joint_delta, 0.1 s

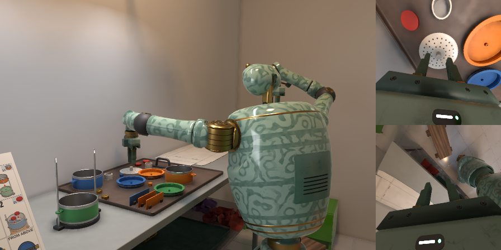R joints 150 59 -102 94 -129 153 64, 464 -354 308, -1 0 -100, -100 -1 1, 36. L joints 112 42 -103 57 -114 104 -107, 647 391 58, 0 1 -100, -100 -2 0, 40. Torso joints 201. Base. Camera -845 888 462, 87 -47 -14, -48 -88 1

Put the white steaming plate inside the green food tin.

R500499500500500500500500 L485503504500502484506500 B500500500
